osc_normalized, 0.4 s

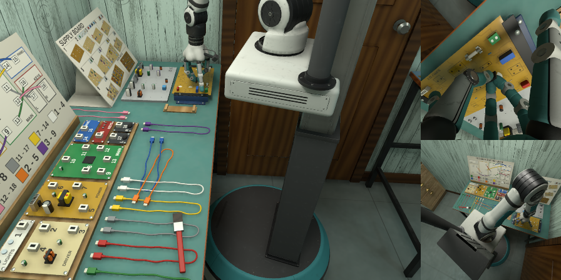R 396 -185 850, 1 1 -100, 97 26 1, 2, tips 0 -7 146, 100 -32 140, 7 8 146, -5 8 147, -100 -33 140. Base. Camera -31 914 1461, 24 -74 -62, -95 -32 1

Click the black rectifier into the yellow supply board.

[-0.044, -0.030, -0.042, 0.000, 0.000, 0.000, 0.89, 0.000, 0.000, 0.000, 0.000, 0.000, 0.000, 0.000, 0.000, 0.000, 0.000, 0.000, 0.000, 0.000, 0.000, 0.000, 0.000, 0.000, 0.000]
